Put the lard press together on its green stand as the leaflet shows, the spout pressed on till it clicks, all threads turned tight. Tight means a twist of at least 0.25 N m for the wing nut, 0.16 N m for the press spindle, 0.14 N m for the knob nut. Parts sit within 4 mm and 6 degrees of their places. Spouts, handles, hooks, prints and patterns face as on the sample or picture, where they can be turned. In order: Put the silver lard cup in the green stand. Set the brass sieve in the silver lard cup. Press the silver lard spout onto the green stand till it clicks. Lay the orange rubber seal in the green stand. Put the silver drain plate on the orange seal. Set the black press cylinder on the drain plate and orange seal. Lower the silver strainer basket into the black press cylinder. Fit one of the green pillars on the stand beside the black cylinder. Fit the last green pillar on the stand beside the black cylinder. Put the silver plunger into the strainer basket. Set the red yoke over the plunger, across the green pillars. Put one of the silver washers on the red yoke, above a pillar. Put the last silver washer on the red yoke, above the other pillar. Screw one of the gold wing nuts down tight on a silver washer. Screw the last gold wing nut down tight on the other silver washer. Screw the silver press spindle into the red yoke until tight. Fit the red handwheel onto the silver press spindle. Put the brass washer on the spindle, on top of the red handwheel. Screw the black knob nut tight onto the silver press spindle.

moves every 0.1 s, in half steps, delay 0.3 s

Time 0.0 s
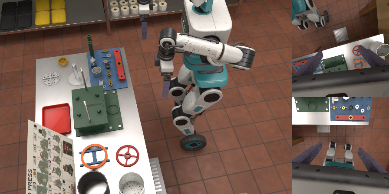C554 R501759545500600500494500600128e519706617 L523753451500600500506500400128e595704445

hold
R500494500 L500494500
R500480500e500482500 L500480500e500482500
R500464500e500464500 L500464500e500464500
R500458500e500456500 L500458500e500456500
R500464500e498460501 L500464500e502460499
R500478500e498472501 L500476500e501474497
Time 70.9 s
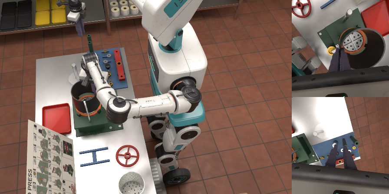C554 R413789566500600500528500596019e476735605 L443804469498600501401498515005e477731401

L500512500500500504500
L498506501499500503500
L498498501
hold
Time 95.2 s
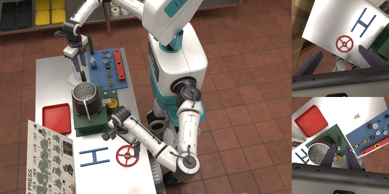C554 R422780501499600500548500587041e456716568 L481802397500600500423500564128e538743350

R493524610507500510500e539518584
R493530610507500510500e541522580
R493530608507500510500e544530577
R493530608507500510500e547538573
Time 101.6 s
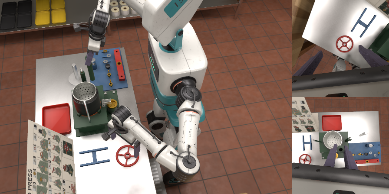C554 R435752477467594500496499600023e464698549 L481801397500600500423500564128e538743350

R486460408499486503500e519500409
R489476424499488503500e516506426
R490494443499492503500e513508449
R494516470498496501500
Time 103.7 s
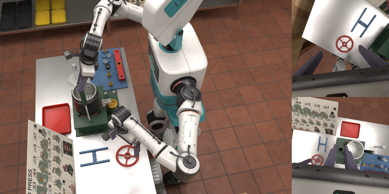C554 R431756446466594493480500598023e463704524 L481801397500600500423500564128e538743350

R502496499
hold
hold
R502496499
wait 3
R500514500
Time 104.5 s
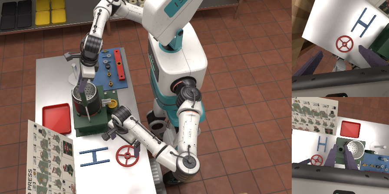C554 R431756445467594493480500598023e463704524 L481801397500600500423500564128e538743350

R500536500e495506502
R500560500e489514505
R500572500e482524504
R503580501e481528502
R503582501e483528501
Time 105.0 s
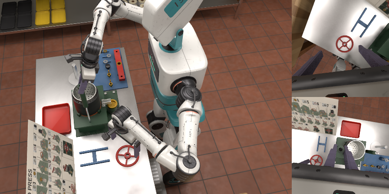C554 R431762445466594493480500598023e461706525 L481802397500600500423500564128e538743350

R501582502e483530496
R500578500e484530494
R502572499e486528493
R503562501e489526494
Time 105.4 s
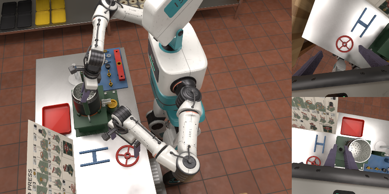C554 R431780445466594493480500598023e457712525 L481801397500600500423500564128e538743350

R503542501e493518494
R502524499
R502510499
hold
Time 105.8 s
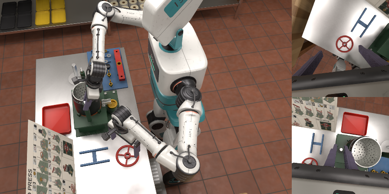C554 R431796445466594493480500598023e454718524 L481802397500600500423500564128e538743350

hold
R500500500500500500512
hold
hold
hold
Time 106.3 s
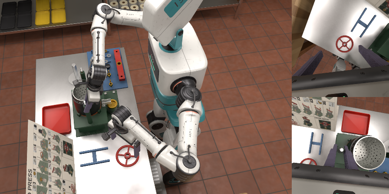C554 R431798445466594493480500598023e454719523 L481801397500600500423500564128e538743350

hold
hold
hold
hold
R499502503
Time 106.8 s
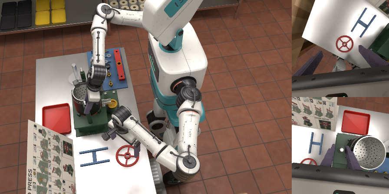C554 R431798445466594493480500598035e454719523 L481801397500600500423500564128e538743350

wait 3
R500480500
R500458500
R499430503500498500500
R496412511502496499506e514462518
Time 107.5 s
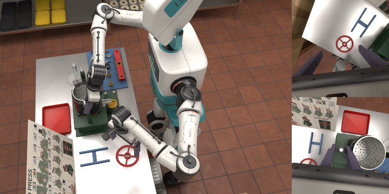C554 R431798446466594493480500598035e454719524 L481801397500600500423500564128e538743350

R489414531503490497500e510464537
R481430552501482493500
R473458573502474490500
R467484589504470489500
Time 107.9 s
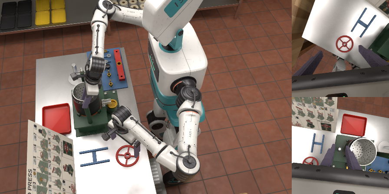C554 R430782447467594493477499597035e456711529 L481801397500600500423500564128e538743350

R465502596504468489500e487520595
R466508598505466491500e493522590
R466510598507466491500e497528584
R464510598509468490500e501528572
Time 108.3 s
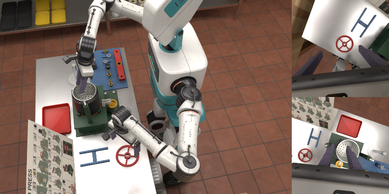C554 R424774464476596489458500591041e454713549 L481801397500600500423500564128e538743350

R464512598509468492500e504526564
R464512598509466492500e508524558
R465510600509466492500e509522551
R465512600510466493500e508522542
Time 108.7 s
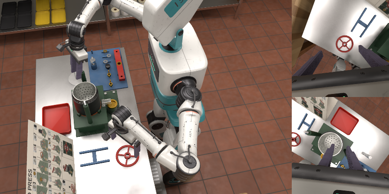C554 R417776486485598488437500578041e454719565 L481801397500600500423500564128e538743350

R464516598510468493500e507522536
R464524597510468493500e507522532
R466540591509470496500e506522530
R469554583509472496500
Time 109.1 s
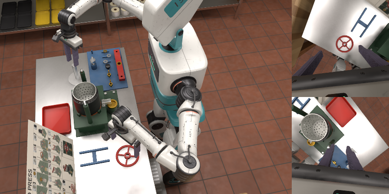C554 R409779508494599491419500559041e456725576 L481801397500600500423500564128e538743350

R476572569508476499500
R480586554506482499500
R486594537504488500500
R490592522504492500500e499532507
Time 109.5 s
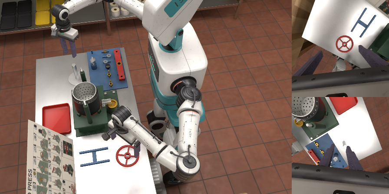C554 R402789527499600497408501540041e457731582 L481801397500600500423500564128e538743350

R498576510e500522504
R499552503
R500524500
R500508500
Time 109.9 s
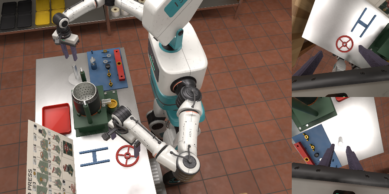C554 R400809535500600500405500532041e456738584 L481802397500600500423500564128e538743350

hold
hold
R500510500
R500526500
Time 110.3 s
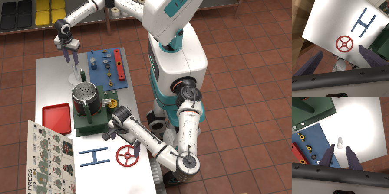C554 R400814535500600500405500532041e456740584 L481801397500600500423500564128e538743350

R502542499499500498500
R502548499
R500540500
R500528500
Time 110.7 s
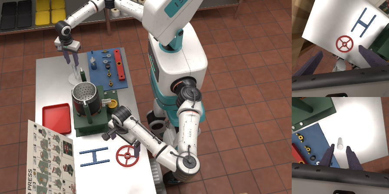C554 R400819535500600500405500532041e456742583 L481801397500600500423500564128e538743350

hold
R500504500
hold
R500500500498500501473
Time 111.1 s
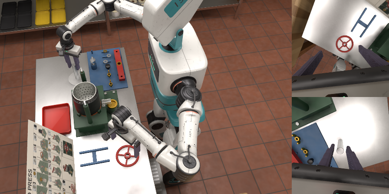C554 R400825535501600500405501532041e455745583 L481801397500600500423500564128e538743350

hold
hold
hold
hold
hold
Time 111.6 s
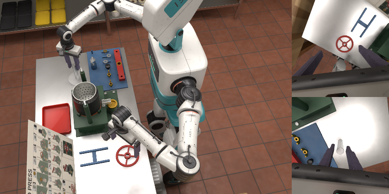C554 R400825535500600499405501532023e456745584 L481801397500600500423500564128e538743350

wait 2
R500478500
R500454500
R497416497e505462502
R499386498501500502500e507450501
R499376498e505454498
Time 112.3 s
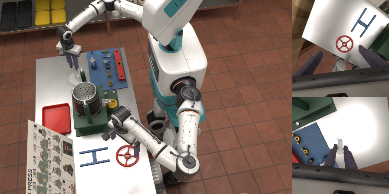C554 R400822535501600500405501532023e456744584 L480802397501600500423500564128e538743350

R501382497e507456495
R499386498e508454492
R499382498e505454487
R503382492499498503500e503454481
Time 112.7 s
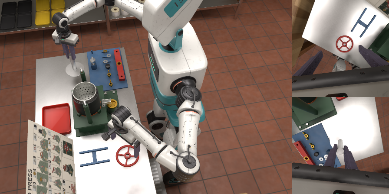C554 R400798535501600500405501532023e457734583 L481802397500600500423500564128e538743350

R507386486501494502500e501454473
R512390473500490500500e503454466
R518398457498484501500e500454461
R526412439499476503500e500456454
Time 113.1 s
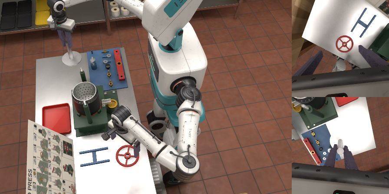C554 R400774533500600500405500530023e457724579 L481801397500600500423500564128e538743350

R533428425501470502500e504452448
R538446412500466500500e505458446
R541464404500462500500e502470445
R543480403500462500500e496484445
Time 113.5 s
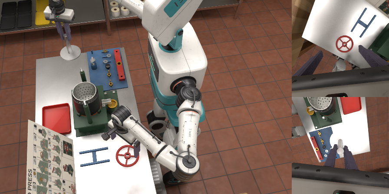C554 R406756521501600500401501513023e457714569 L481801397500600500423500564128e538743350

R543488403498462501500e494490446
R543492403498462501500e496492441
R543492403500462500500e499492433
R543494403500462500500e500494430
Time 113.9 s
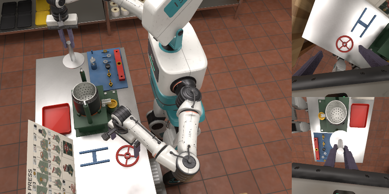C554 R414751500500600500401500484023e456710556 L480801397500600500423500564128e538743350

R541504408500464500500e502498436
R533532427500470500500e498510455
R524554450500480500500e490522478
R511558476500490500500e488524497
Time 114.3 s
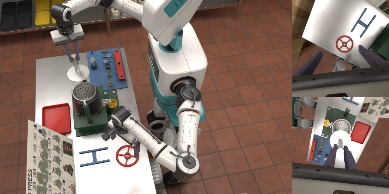C554 R423752478501600500410500457023e456709542 L481801397500600500423500564128e538743350

R504544494e490520507
R501526502e494512507
R501510502e497506503
R500498500500500500500e501500502
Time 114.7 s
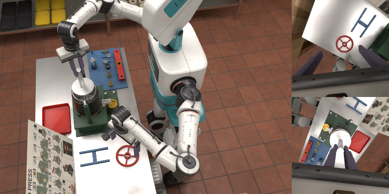C554 R426764471500600499415500448023e453714540 L480802397500600500423500564128e538743350

Re501498502
hold
R503494501
R503496501
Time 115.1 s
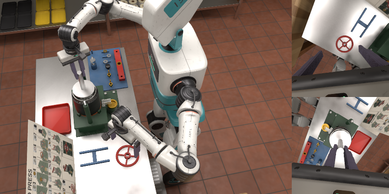C554 R426767471501600500415500448023e453715540 L481801397500600500423500564128e538743350

R503504501
R504514500
R503520501
R503524501
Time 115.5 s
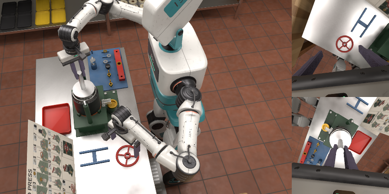C554 R426768471501600500414500448023e452715540 L481802397500600500423500564128e538743350

R503538501e495514509
R501556502e493518509
R500566500e490530511
R500568500e487534506
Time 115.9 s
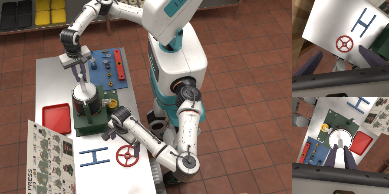C554 R427773471500600499415500448023e451718542 L481802397500600500423500564128e538743350

R502566499e491530504
R503560501e493524503
R503542501e495518502
R502524499e496514502
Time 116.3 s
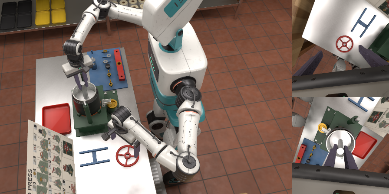C554 R427791472500600499414500448023e448726544 L481802397500600500423500564128e538743350

R502508499e500502500
hold
hold
R500502500500500500512
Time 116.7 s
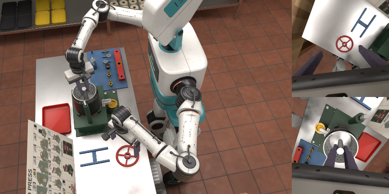C554 R427799472500600500415500448023e448729544 L481801397500600500423500564128e538743350

hold
hold
hold
hold
hold
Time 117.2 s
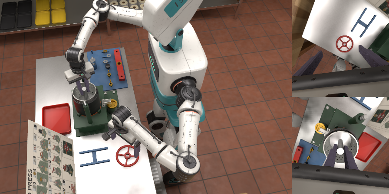C554 R427799472500600500414500448023e448728544 L481801397500600500423500564128e538743350

hold
hold
R500482500
R501460502
R502438505
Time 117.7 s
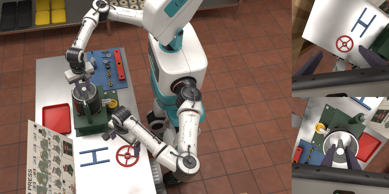C554 R427799472500600500414500448035e448729544 L481801397500600500423500564128e538743350

R506428513500500500519
R514446531500504500500e511470530
R521478554500506500500e509480555
R529510572499508498500e508498577
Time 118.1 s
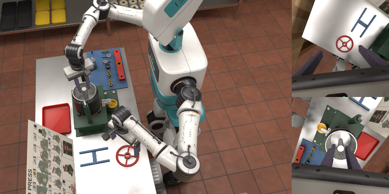C554 R427789472500600499414500448035e449724545 L481801397500600500423500564128e538743350

R534530583502510499500
R536540587502510499500
R536542587501510497500
R537542589501510497500
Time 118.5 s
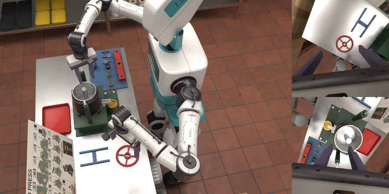C554 R432786485500600499412500453054e451722561 L481801397500600500423500564128e538743350

R536542587502510499500e533520586
R536542587500510500500e540520583
R536540587502510499500
R536540587502510499500
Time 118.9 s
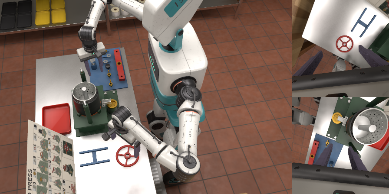C554 R441795504500600499409500460054e457728580 L481802397500600500423500564128e538743350

R536540587502510499500
R536540587502510499500
R536542587502510499500
R536542587502510499500
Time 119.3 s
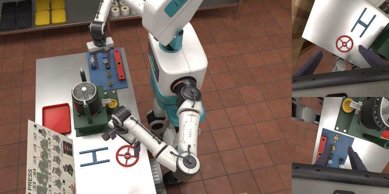C554 R448804523500600499406500467054e469735599 L481801397500600500423500564128e538743350

R536542587502510499500
R534548583502510499500
R531556576500508500500
R524570559500506500500
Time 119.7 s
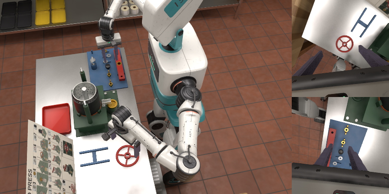C554 R456813542500600500403500474054e488744614 L481801397500600500423500564128e538743350

R515578539502504499500
R507568521
R502548505
R500524500
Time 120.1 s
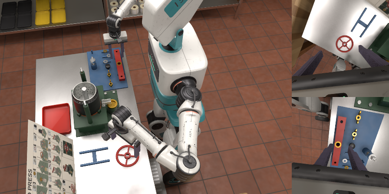C554 R463827557500600499402500480054e504750620 L481801397500600500423500564128e538743350

hold
hold
hold
R500510500
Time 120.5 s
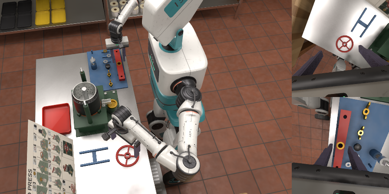C554 R463836559500600500402500480054e503750620 L481801397500600500423500564128e538743350

R500522500
R500534500500502500500
R500540500
R500534500
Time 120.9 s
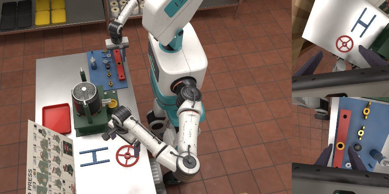C554 R463839559500600500402500480054e502750619 L481801397500600500423500564128e538743350

R500524500
hold
R500504500
hold
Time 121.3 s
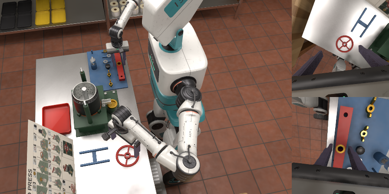C554 R463846559500600500402500481054e499751619 L481801397500600500423500564128e538743350

R500500500501500502473
hold
hold
hold
hold
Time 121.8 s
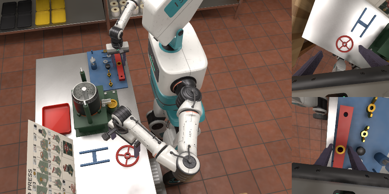C554 R463846559499600500402500481054e499751619 L481801397500600500423500564128e538743350

hold
hold
hold
R500480500
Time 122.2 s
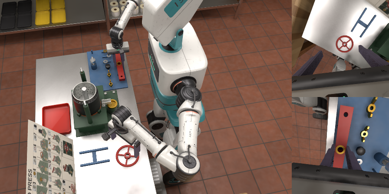C554 R463846559500600500402500481036e499751619 L481801397500600500423500564128e538743350

R499458498
R493426488
R490398478
R483394462
R476406445
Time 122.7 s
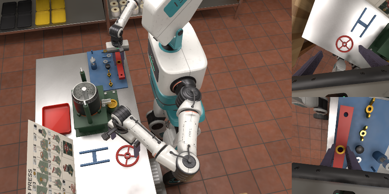C554 R463839558500600500402500481036e501751619 L481801397500600500423500564128e538743350

R471420430e419464465
R467430420e407456451
R465436419e410454443
R465438415e416458436
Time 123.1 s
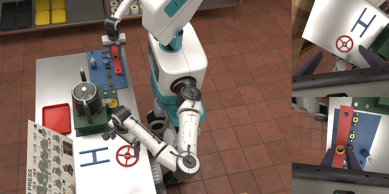C554 R458819547500600500402500481036e490746615 L481801397500600500423500564128e538743350

R463438416e427454432
R465440415e436452428
R465440415e443458424
R465438415e449464424
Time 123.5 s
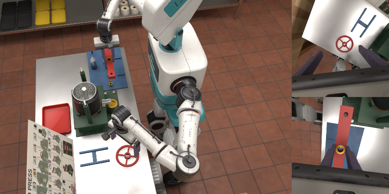C554 R451807529500600501402500481036e470736601 L481802397500600500423500564128e538743350

R466438417e457464423
R466438417e465462419
R466440417e470464417
R465438415e477466416
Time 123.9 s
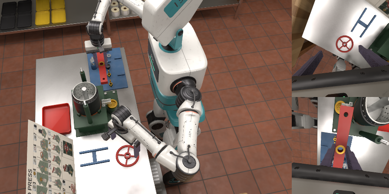C554 R444796513500600501402500481036e461730588 L480801397500600500423500564128e538743350

R466438417e482470414
R466438417e488472412
R466440417e494474411
R467444420e498478411
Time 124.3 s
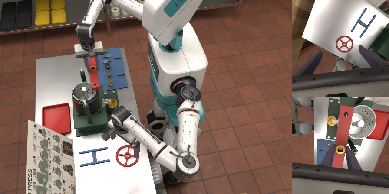C554 R435783492500600501402500481036e453721564 L481802397500600500423500564128e538743350

R471460434e502486425
R478480451e502494445
R488506473e499504472
R496524491e495510493
